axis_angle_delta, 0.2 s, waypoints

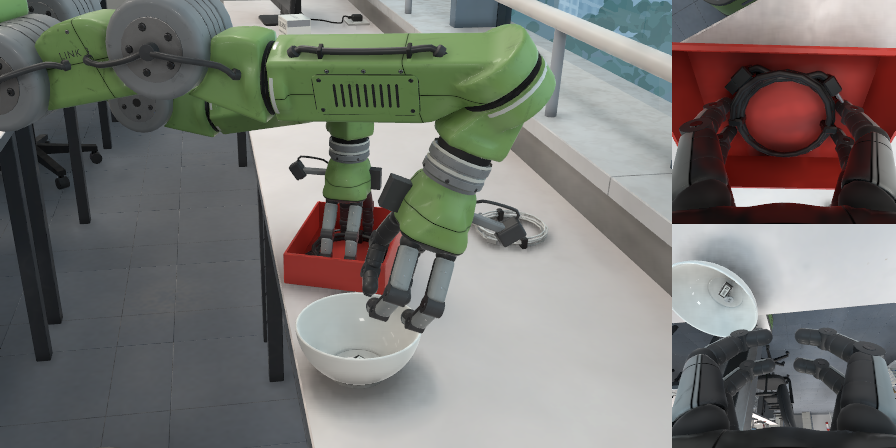R 525 -405 159, -37 3 -93, -8 -100 0, 21, tips 18 -19 130, 18 19 130, -18 18 130, -18 -18 130. L 563 16 20, 0 0 -100, 38 92 0, 115, tips 19 65 148, 18 -65 149, -18 -67 147, -18 67 148. Camera 366 -1066 565, 15 90 -42, 99 -16 1

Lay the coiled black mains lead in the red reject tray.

right position: 0.0 0.1 0.1; rotation: 0.46 -0.81 0.37 0.2; gripper: 2.2; thumb: 0.0 0.0 0.0; index: 0.0 0.0 0.1; middle: 0.0 0.0 0.0; ring: 0.0 0.0 0.0
left position: 0.0 0.0 0.1; gripper: 12.6; thumb: 0.0 0.8 -0.1; index: 0.0 -0.7 -0.1; middle: 0.0 -0.6 0.0; ring: 0.0 0.5 0.0
